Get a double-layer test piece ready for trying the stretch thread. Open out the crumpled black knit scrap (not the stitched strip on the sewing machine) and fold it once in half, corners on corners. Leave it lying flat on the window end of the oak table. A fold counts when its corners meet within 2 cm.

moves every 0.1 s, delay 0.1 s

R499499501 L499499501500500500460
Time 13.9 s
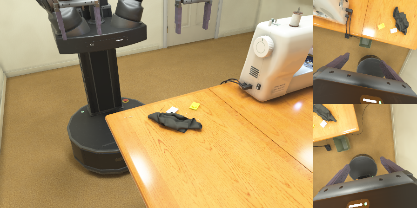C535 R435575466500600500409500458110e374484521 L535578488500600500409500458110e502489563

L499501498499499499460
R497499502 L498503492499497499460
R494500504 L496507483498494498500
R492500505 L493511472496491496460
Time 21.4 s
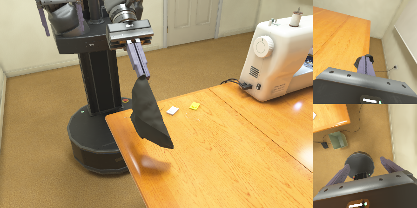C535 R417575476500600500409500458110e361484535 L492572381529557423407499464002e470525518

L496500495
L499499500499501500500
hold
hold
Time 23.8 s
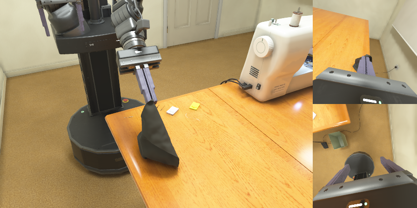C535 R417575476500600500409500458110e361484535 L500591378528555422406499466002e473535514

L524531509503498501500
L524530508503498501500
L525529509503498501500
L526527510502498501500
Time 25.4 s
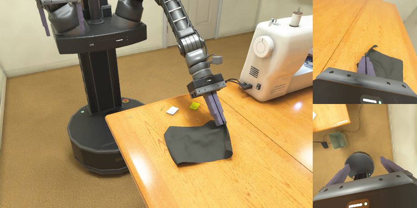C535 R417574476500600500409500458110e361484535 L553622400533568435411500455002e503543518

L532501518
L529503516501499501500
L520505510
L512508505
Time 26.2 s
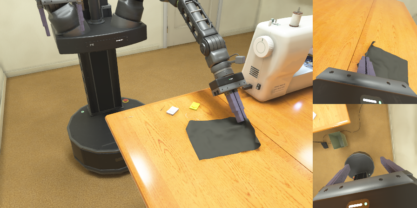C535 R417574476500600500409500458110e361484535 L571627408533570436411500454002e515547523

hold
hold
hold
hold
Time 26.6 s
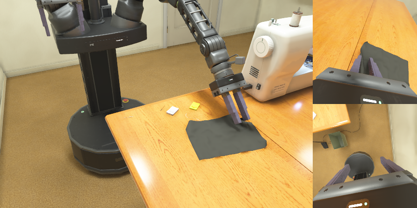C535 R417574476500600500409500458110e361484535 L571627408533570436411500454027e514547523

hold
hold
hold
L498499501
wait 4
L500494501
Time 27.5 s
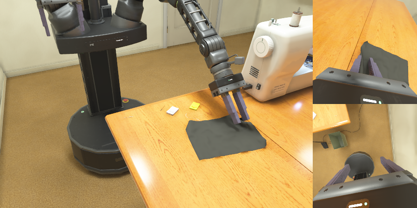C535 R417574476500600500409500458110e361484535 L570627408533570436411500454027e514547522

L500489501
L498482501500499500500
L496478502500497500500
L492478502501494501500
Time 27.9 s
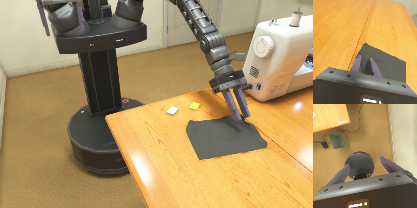C535 R417574476500600500409500458110e361484535 L570623408533570437412500453027e514544523

L488480503503491502497
L485481504504489503500
L483482505504487503500
L483483505504487503500
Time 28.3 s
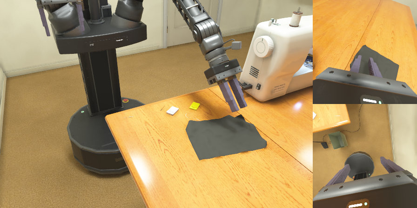C535 R417574476500600500409500458110e361484535 L565613409540574445420499441027e503535520

L484485504504488502496
L488489504503491502500
L492493503502494501500
L497496502
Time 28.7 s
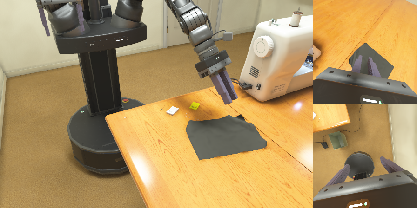C535 R417575476500600500409500458110e361484535 L558607411545577455430499429022e497534518

hold
hold
L502503501500500500489
L504509501500500500485
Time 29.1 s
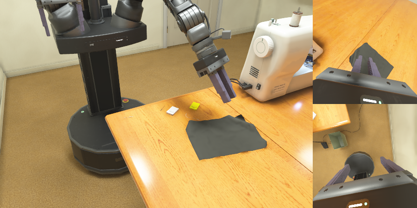C535 R417574476500600500409500458110e361484535 L558607411546578457431500428022e497535517

L507520501499501499500
L510528501499501498500
L511531501499501498500
L510530501
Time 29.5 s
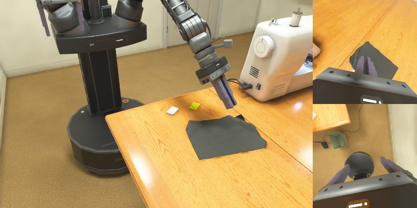C535 R417574476500600500409500458110e361484535 L562617411547577456430501428004e499543516

L506526501499501499500
L502521501
L500514501
L500509501
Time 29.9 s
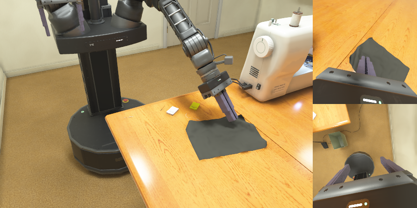C535 R417574476500600500409500458110e361484535 L564629411547576455430501429004e500550515

hold
hold
hold
hold
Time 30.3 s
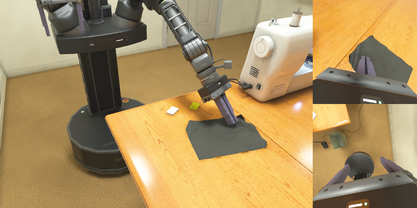C535 R417574476500600500409500458110e361484535 L564630411547576455430501429004e500551515

L500501501
L500503501
L500504501
L500504501
L499505502
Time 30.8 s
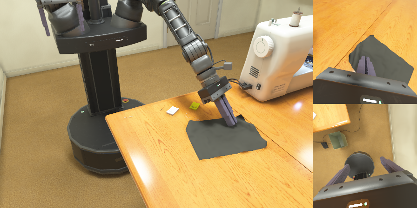C535 R417574476500600500409500458110e361484535 L564632411547576455430501429004e501553515

L500499501
L500499501
hold
L499499502
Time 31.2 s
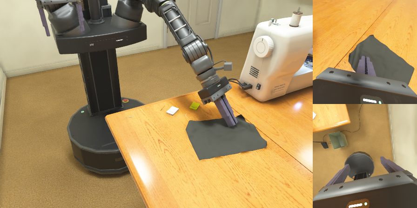C535 R417575476500600500409500458110e361484535 L564632410547576455430501429004e501553515

hold
hold
hold
L499500502
hold
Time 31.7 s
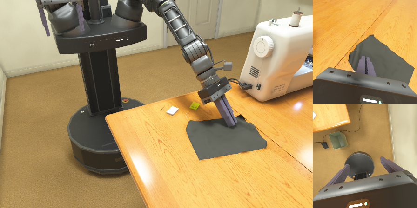C535 R417574476500600500409500458110e361484535 L564632411547576454430501429004e500553515

hold
L500500502500500500505
L500500503
L501500504500500500514
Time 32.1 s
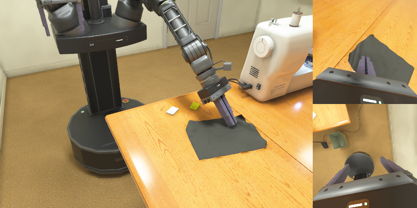C535 R417574476500600500409500458110e361484535 L564632411547575454430501429004e500552515

L503500505
L504500505500500500522
L504500505
L504500506500500500515
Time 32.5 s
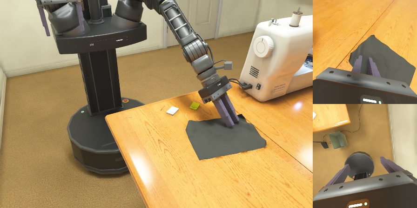C535 R417574476500600500409500458110e361484535 L565632412547575454430501429026e501550516

L505500506
L504500506500500500514
L505500506
L504500506501500500514
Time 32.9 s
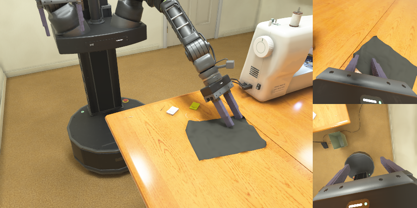C535 R417574476500600500409500458110e361484535 L567632414547575454430501429050e501548516

L505500506
L504500506500500500514
L505500506
L504500505500500500514
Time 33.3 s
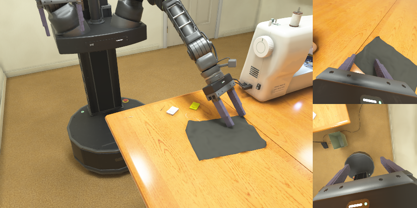C535 R417574476500600500409500458110e361484535 L570632417547575454430501429075e503546517

L505500506
L504500506501500500513
L504500506
L503500505500500500506
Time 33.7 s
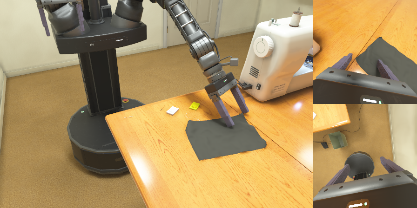C535 R417574476500600500409500458110e361484535 L572632419547576455430501429097e504544518

L503500505
L502500503
L502500502
hold
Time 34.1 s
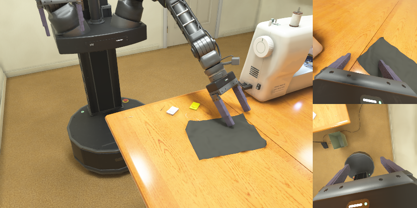C535 R417574476500600500409500458110e361484535 L573632420547576454430500429101e504543518

hold
hold
L500495502
L499488501501500499495
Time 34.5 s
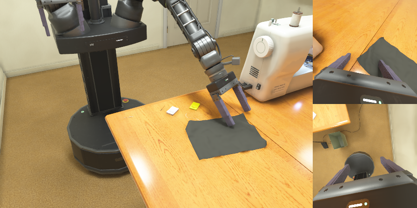C535 R417574476500600500409500458110e361484535 L573632420547576454430500429101e504543518

L495480498500502499500
L490475495500504500480
L481476491501508501500
L471480486502513501465
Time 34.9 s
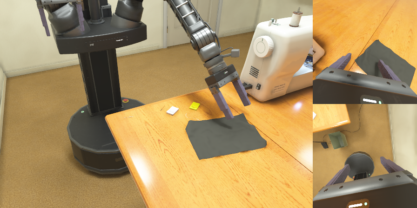C535 R417574476500600500409500458110e361484535 L568622417544576452425501434089e504536520

L465483483502516501500
L463485481501516502465
L462485481501517502500
L462484481501517501467
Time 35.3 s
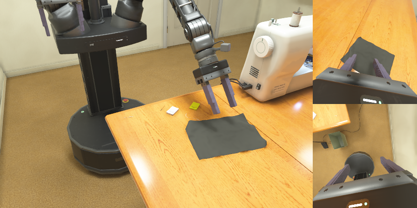C535 R417574476500600500409500458110e361484535 L554617410531578445412501452057e505533521

L463485482501516501500
L466487483502515502479
L474490487501511502500
L484493493500507501500
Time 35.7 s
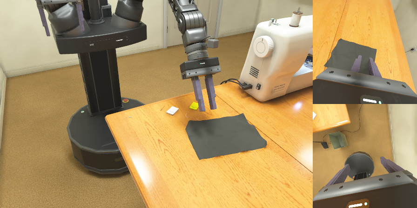C535 R417574476500600500409500458110e361484535 L537610401515580442403500475023e505535521

L492497497500504500500
hold
hold
hold
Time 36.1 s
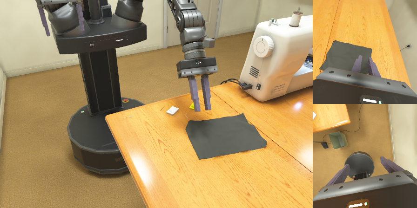C535 R417574476500600500409500458110e361484535 L535610400513580441402501479023e505536520

R500500501
R500504501e501505499 L500504502e501507500
R500512501e501513499 L500512501e501515500
R500520501e501519499 L500519501e500521499
R499524501e501521498 L499523501e500523499
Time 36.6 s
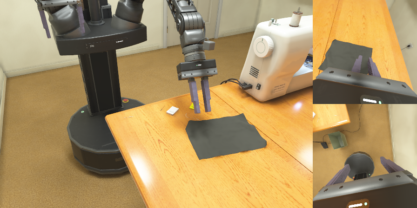C535 R417579476500600500409500458110e361489535 L535614400513580441402500478023e506541520

R499523501e501521498 L499523501e500524499
R500520501e501520499 L500520501e500522499
R500514501e500520500 L500513501e500519500
Re500512501 L500505501e500511500
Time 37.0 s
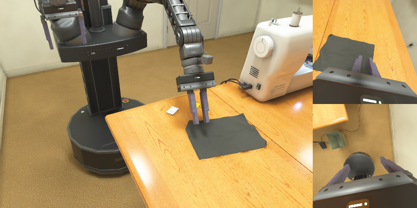C535 R417588476500600500409500458110e361496534 L535623400513580441402500478023e506549520

hold
hold
hold
hold
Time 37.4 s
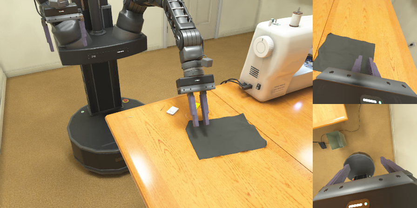C535 R417589476500600500409500458110e361499535 L535624400513580441402500479023e506551520

R500500501 L497500499498500500500
L494501496495500499500
L491502491492500498500
L489504489489500497500
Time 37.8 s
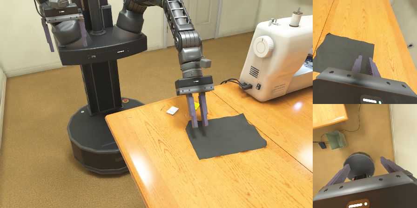C535 R417589476500600500409500458110e361499535 L534625399514577437402500478023e505549521

L489508490490500497500
L491509492492500498500
L495511495495500499500
L498511499497500500500
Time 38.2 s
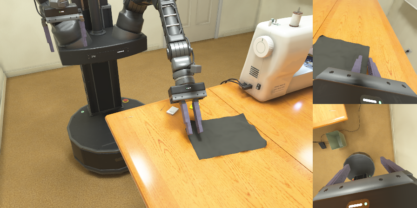C535 R417589476500600500409500458110e361499535 L530628394517568428402501478023e502549520

L500507501
L500504501
hold
hold
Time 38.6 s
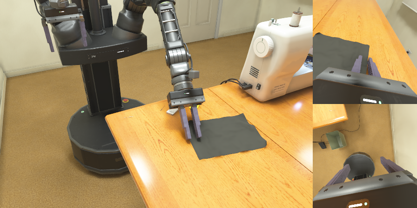C535 R417589476500600500409500458110e361499535 L529632394517566426402500478023e502551519

L500501501500500500490
L499501501500500500490
L499501501501500500490
hold
L500501501500500500500
L500501502500500500492
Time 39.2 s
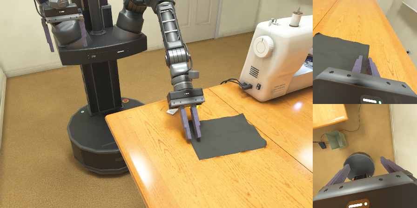C535 R417589476500600500409500458110e361499535 L529632393517566427402501478013e502551519

L500501502500500500494
hold
L500501501501500500495
hold
